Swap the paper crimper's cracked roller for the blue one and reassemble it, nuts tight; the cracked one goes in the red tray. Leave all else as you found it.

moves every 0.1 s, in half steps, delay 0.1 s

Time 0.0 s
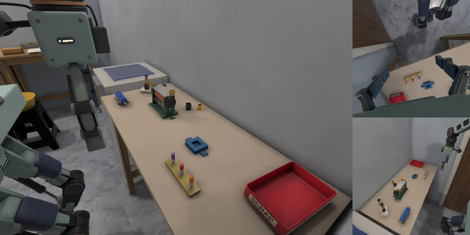C532 R463545316500600500459500591138e388435339

hold
B500499501
B500496504
B501491509
B502486514
B502482518
B502479521
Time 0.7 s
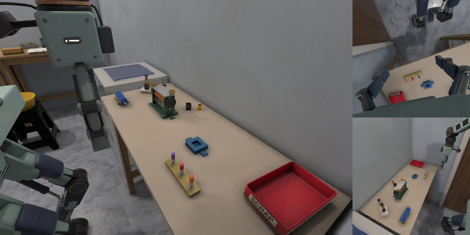C532 R466545316500600500456500590138e391435336

B502476525
B503472528
B504469531
B504467534
B504465536
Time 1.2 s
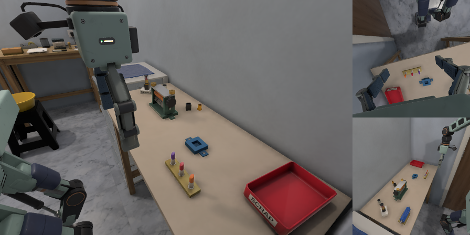C532 R476545315500600500448500586138e398435329

B504464536
B504463537
B505463538
B505463538
B504463538
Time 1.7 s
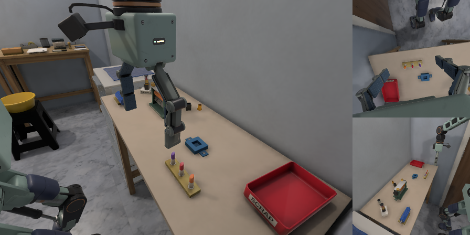C532 R490545316500600500437500577138e411435319

B504465536
B504467534
B504469532
B503471530
B503474526
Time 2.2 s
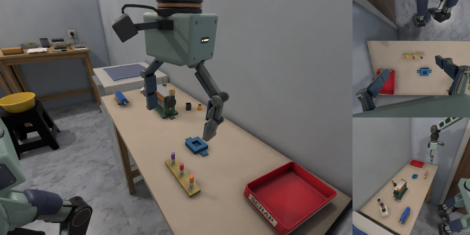C532 R505545320500600500426500567138e428435311

B502477523
B502481519
B501485515
B501490510
B501494506
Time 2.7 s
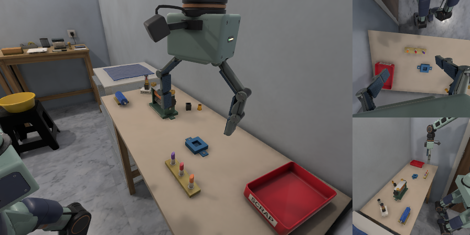C532 R512545322500600500421500562138e434435308

hold
hold
hold
hold
hold
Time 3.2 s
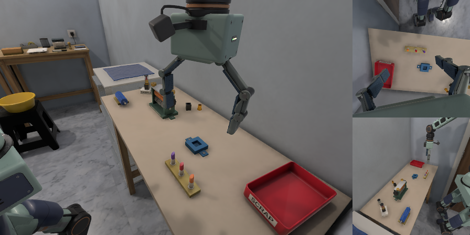C532 R513545323500600500421500561138e436435308

R496500526500530500460
R490500553500560500460
R486500579500570500460
R484500593500570500460
R482500602500572500460
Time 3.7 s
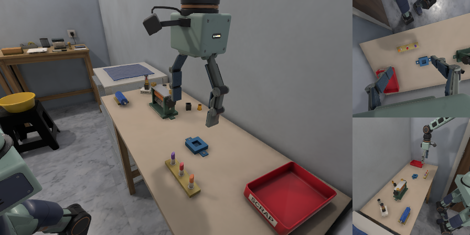C532 R511545335500600500453500588112e435435311

R482500604500570500460
R482500604501570499460
R482500604503572500469
R480500603503572500500
R480500603501572501500
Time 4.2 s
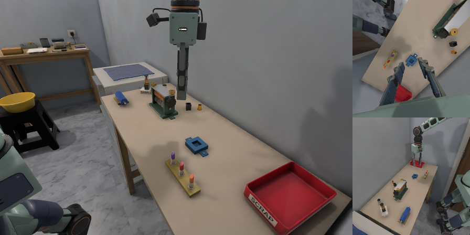C532 R506545364500600500518500598045e437438322

R483500603500570500500
R482500604500572500500
R482502604501572499500
R482506602503572500500
R483522594503570500500
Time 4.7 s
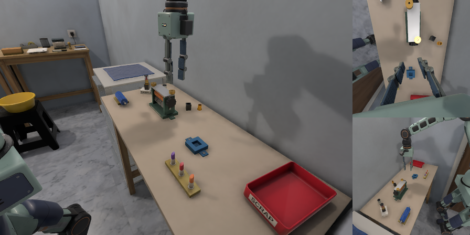C532 R502545393500600499576500565045e439443337

R485540583500570500500
R490548553500572500500
R496544523501566499500
R500526503501540499500
R500508500503514500500
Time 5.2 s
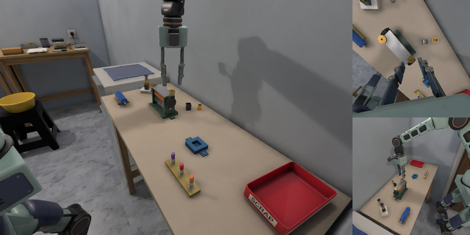C532 R499556408500600499600500509045e440452352

R500500500
hold
R500502500500504500500
R500512500500532500500
R499522501500562500500
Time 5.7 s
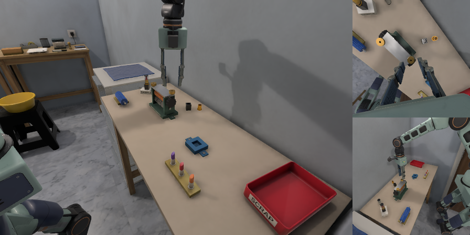C532 R499556408500600500600500501045e440452352

R499528501500574500500e495510514
R500528500500572500500e497510516
R501526499500556500500e497510516
R500522500500538500500e496508513
R499514499500520500500e499506507
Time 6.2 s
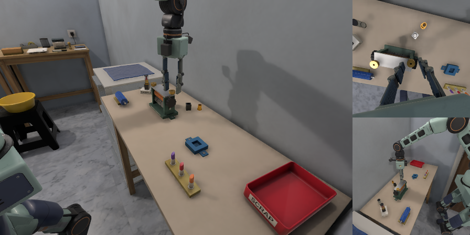C532 R499563408500600500583500445045e439455356

R500506500e500502503
R500500500
hold
R500500500500498500464
hold
hold
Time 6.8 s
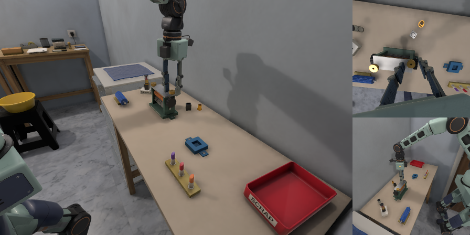C532 R499565408500600500580500440045e438455357

hold
hold
hold
hold
hold
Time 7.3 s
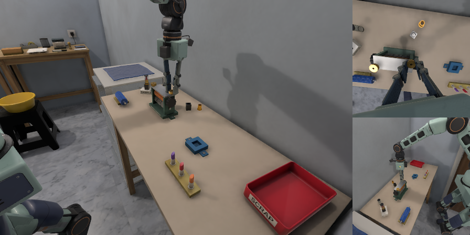C532 R499565408500600500580500441024e438455357

R500500500499494499500
R500500500499458499500
R500498500500416500500
R501498499500398500500
R501498499501398499500
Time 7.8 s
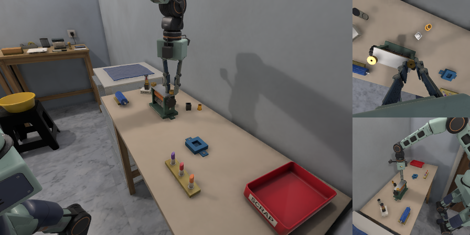C532 R499565408500600500598500478024e441455355

R501498499501396499500
R501498499501396499500
R501498499501398499500
R501498499501396499500e523498477
R501498499501396499500
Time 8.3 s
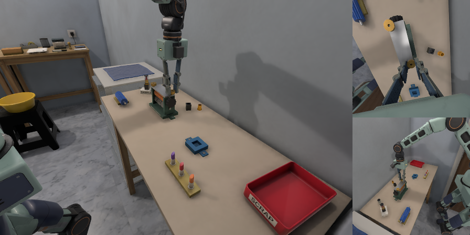C532 R499565408500600500579500562024e445454351

R501498499501398499500
R503498500501396499500
R503496500501396499500
R503496500501396499500
R503496500501396499500e524502476
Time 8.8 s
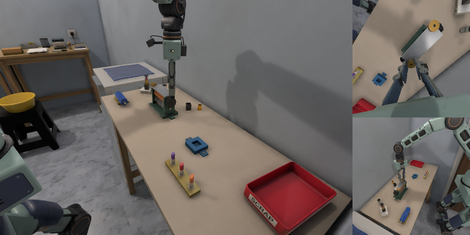C532 R499565408500600499492501600024e451455346

R503496500501398499500
R503496500503398500500
R503496500501396499500
R503496500500396500500
R503496500500396500500
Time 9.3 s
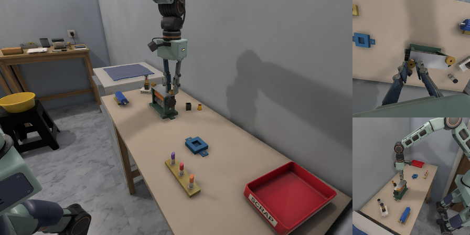C532 R498565408500600500408500540024e458457340

R504496498500398500500
R504496498500398500500e526512477
R504496498500398500500
R504496498500396500500
R504496498500398500500
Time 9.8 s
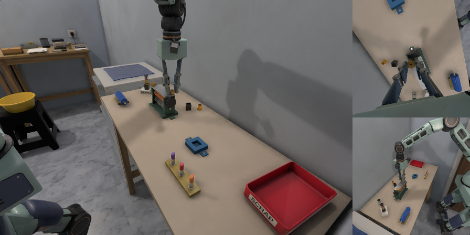C532 R498565408500600500416500446024e464460335

R504494498500398500500
R504494498500398500500
R504494498500396500500e526518480
R506494500500396500500
R506494500500396500500
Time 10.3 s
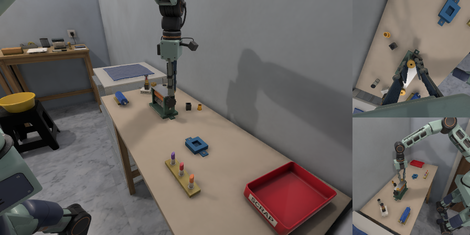C532 R498565408500600500498500400024e470464330

R506494500500396497500
R506494500500396497500
R506494500501402499500e522522485
R506494500501440499500
hold
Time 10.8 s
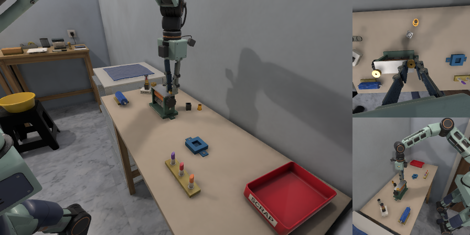C532 R498565408499600500579500438024e475470327

R506494500501498499500
hold
R500500500500500500500
hold
hold
hold
R500500500500500500500
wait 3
R500500500500500500510
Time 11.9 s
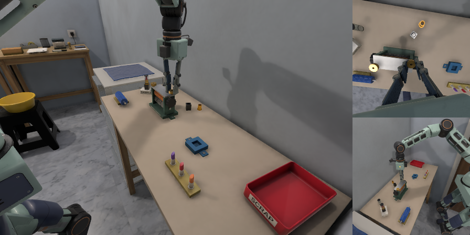C532 R498565408500600500581500442024e475470327

hold
hold
hold
hold
R500498500501532499500
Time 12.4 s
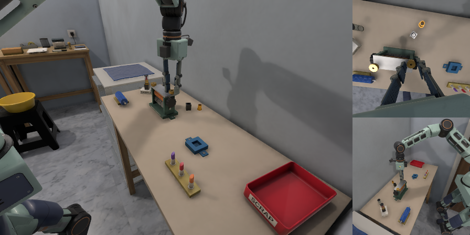C532 R498565408500600500581500442034e475470327

R503496500501576499500
R503494500500602500500
R503498500500610500500
R500500500500612500500
R497500500501610501500e480484514
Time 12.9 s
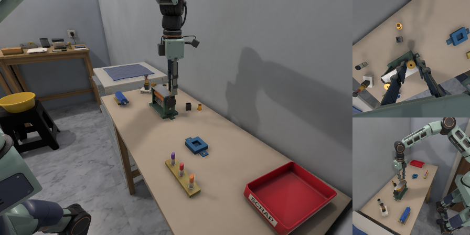C532 R499565408500600500516500401034e471465330

R500498500501610501500
R501500499500610500500
R499500501500612500500
R499500501500610500500
R500500500500608500500
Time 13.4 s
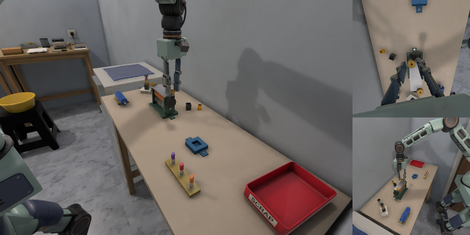C532 R499564408500600500422500438034e464460334

R500500500500610500500e481488515
R499500499501610501500
R500500500501610501500
R500500500500610500500
R499500501499610501500
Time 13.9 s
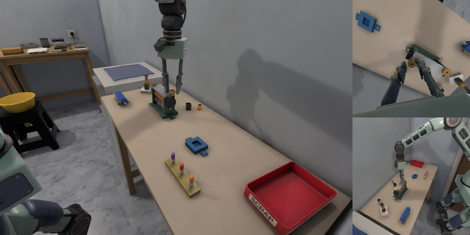C532 R499564408500600500407500536034e458456339

R500500500499610501500
R500500500500612500500
R500500500500610500500
R500500500500610500500
R500500500500612500500e482496514
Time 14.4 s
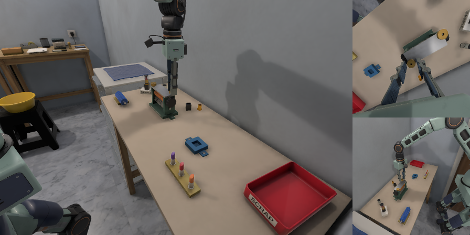C532 R499564408500600500495500600034e450454346

R499500499500610500500
R500500500500610500500
R499500501500610500500
R500500500500612500500
R501500499500610500500
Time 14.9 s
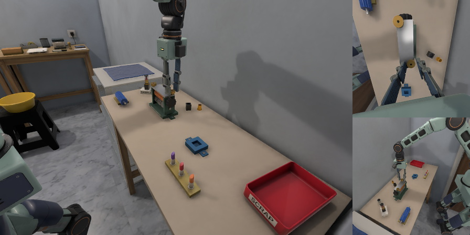C532 R499564408500600500584500554034e445454351

R500500500500610500500
R497500500499610501500
R499502499499610501500
R500502500500608500500e483504517
R500500500500582500500
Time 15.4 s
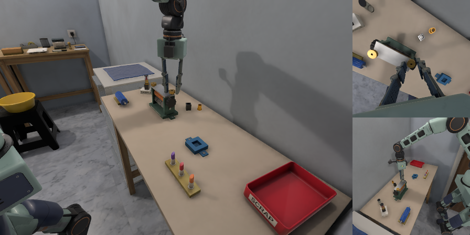C532 R499564408500600500593500464034e440455356

R500500500499536499500
R500500500499508499500
R500500500500500500500
R500500500500500500475
hold
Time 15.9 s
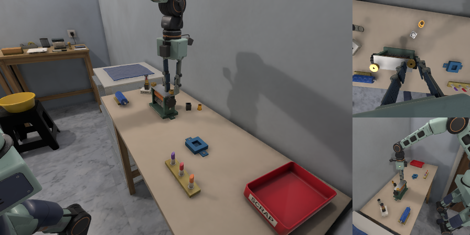C532 R499564408500600500580500440034e438455357

hold
hold
hold
hold
hold
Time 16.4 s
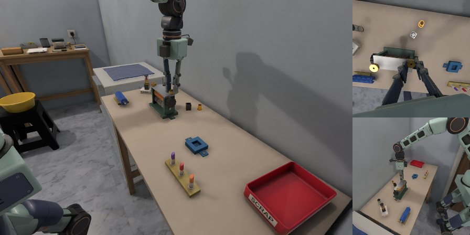C532 R499564408500600500580500440024e438455357

R500500500500470500500
R500500500500426500500
R500500500500398500500
R500498500500390500500
R500498500500388500500
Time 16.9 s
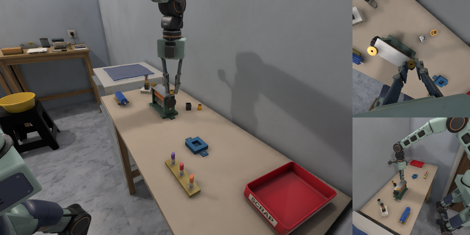C532 R499564408500600500600500493024e440455355

R500498500500390500500
R500498500500390500500e527498476
R500498500500388500500
R500498500500390500500
R500498500500392500500
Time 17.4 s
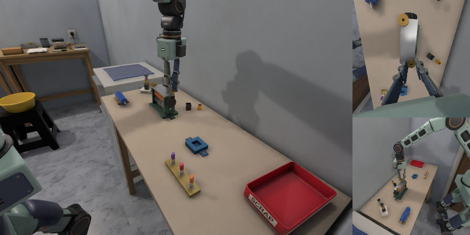C532 R499564408500600499546500589024e448454348

R500498500501390501500
R500498500501388501500
R501498499500390500500
R501498499500390500500
R501498499500390500500
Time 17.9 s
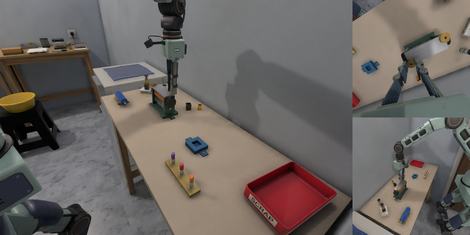C532 R499564408500600500456500590024e452455345

R501498499500388500500e527508476
R503498500500388500500
R503498500500390500500
R503498500500390500500
R503498500500390500500
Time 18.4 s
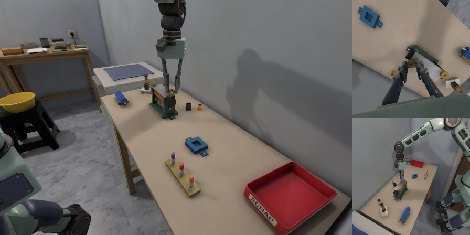C532 R498564408500600500400500506024e458457339

R503498500500390500500
R503498500500388500500e527514479
R504498498501390499500
R504498498501390499500
R504498498501390499500
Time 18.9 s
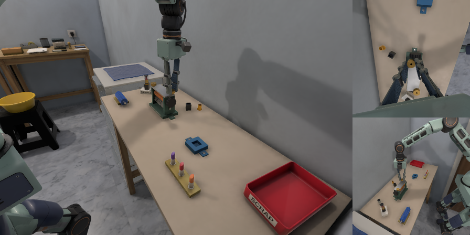C532 R498565408500600500445500417024e465460334

R504496498501390499500e526520480
R506496500500390497500
R506496500501388499500
R506496500501390499500
R506496500501390499500
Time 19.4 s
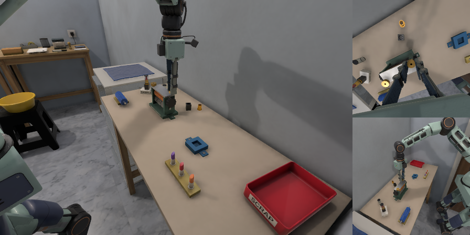C532 R498565408500600500545500411024e472466329

R506496500501418499500e519518485
R506496500501464499500
hold
hold
R500500500500500500500
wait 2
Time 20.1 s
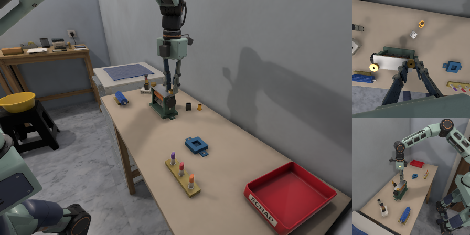C532 R498565408500600500581500442024e475470327

hold
R501500499500502500510
hold
R500500500500500500500
hold
R499500501500506500500
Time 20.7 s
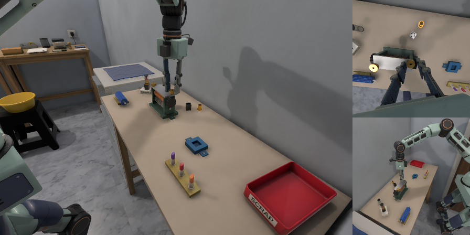C532 R498565408500600500581500441034e475469327

R501500499501544499500
R504498498501586499500
R503498500500606500500
R500498503501610501500
R499498501501608501500e480482514
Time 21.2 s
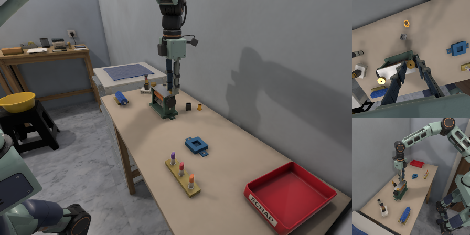C532 R499564408500600500530500404034e470464330

R499500499500610500500
R500500500500612500500
R500500500500612500500
R500500500500610500500
R500500500500610500500
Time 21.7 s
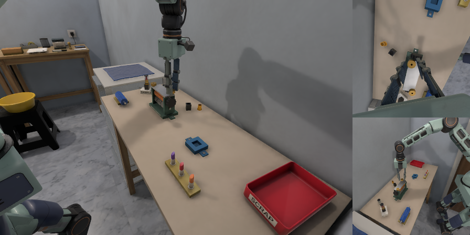C532 R499564408500600500440500420034e465460334

R499500501501610501500e481488515
R500498500501610501500
R500500497500610500500
R499500501500610500500
R499500501500610500500
